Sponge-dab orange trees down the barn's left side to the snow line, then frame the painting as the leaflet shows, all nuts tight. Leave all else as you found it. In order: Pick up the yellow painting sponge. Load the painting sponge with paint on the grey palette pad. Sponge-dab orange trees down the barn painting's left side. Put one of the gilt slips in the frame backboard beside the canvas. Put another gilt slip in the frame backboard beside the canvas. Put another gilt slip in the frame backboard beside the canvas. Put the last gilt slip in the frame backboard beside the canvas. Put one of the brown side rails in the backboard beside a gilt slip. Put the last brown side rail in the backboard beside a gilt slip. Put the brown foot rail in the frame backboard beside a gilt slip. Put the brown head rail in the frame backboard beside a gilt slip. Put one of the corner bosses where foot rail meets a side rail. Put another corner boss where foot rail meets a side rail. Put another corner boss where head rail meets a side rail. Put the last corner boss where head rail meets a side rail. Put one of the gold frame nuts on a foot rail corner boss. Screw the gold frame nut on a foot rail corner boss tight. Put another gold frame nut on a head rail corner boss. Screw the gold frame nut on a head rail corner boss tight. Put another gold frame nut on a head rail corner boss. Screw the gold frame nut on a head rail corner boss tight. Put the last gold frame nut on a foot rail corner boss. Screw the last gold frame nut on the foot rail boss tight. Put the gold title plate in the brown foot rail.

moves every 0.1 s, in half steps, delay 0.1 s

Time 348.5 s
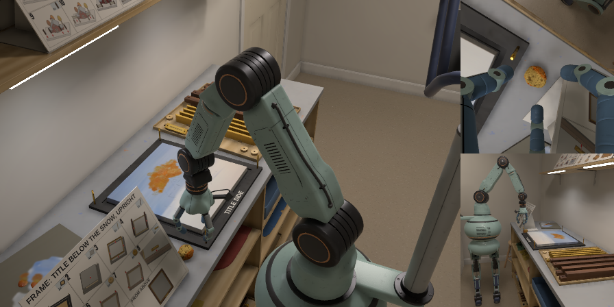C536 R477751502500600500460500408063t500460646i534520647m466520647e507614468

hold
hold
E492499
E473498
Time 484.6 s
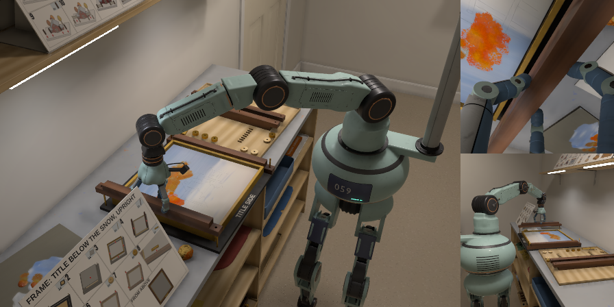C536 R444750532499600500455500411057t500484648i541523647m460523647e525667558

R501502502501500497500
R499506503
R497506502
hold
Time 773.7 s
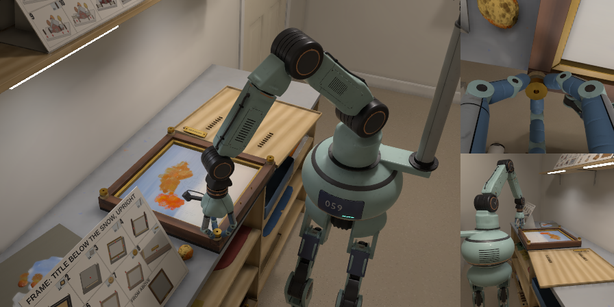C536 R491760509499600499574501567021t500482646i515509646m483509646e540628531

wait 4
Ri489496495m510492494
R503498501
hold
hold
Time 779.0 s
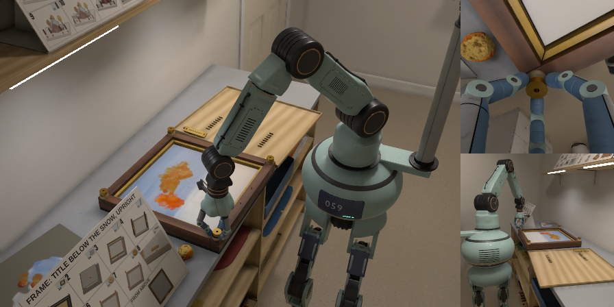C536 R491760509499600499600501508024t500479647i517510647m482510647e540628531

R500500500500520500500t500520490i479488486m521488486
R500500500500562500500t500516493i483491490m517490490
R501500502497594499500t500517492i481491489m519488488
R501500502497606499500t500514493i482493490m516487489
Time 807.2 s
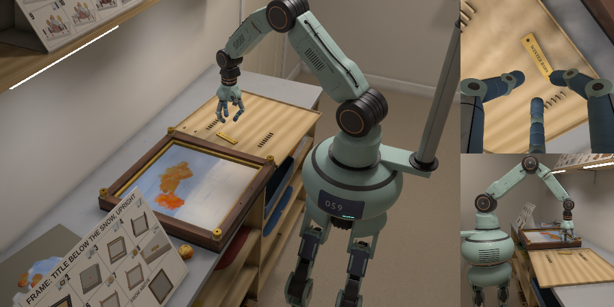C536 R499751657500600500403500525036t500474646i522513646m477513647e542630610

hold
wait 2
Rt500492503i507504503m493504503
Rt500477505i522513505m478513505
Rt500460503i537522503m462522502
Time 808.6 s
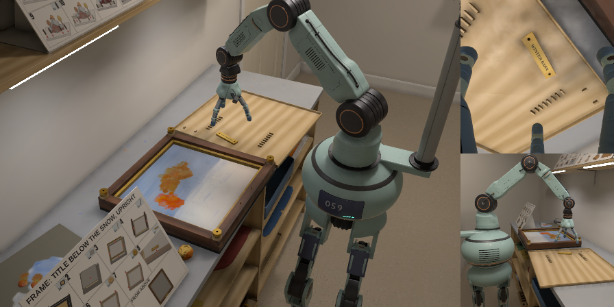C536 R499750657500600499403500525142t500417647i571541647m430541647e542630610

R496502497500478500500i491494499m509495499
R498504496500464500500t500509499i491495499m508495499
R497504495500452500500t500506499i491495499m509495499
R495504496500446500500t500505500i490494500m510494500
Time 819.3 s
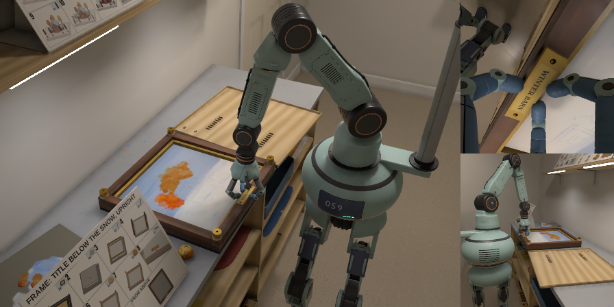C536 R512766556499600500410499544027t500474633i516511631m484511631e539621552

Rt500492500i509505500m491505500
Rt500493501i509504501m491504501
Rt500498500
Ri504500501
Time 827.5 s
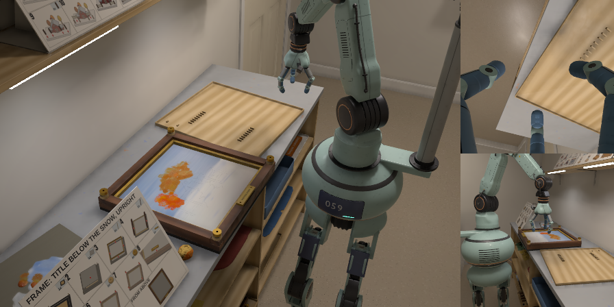C536 R561720662500600500414500551085t500449647i543525646m456525647e581604596

R500500500
hold
hold
hold
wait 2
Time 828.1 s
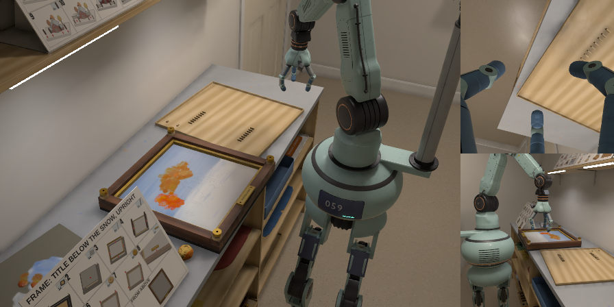C536 R561719662500600500414500551085t500449647i543525646m456525647e581604596

hold
hold
hold
hold
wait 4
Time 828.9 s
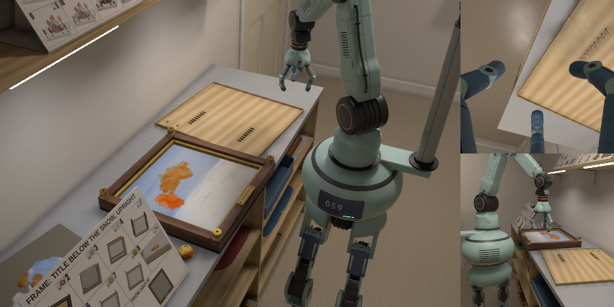C536 R561719662500600500414500551085t500449647i543525646m456525647e581604596

hold
hold
hold
hold
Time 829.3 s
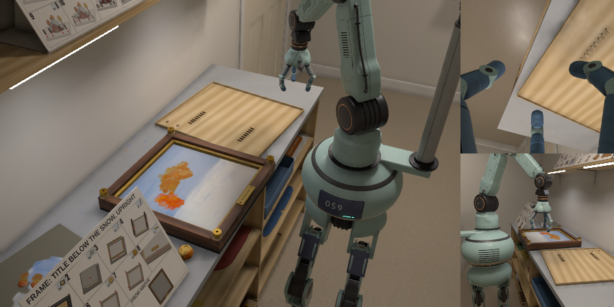C536 R561719662500600500414500551085t500449647i543525646m456525647e581604596

done
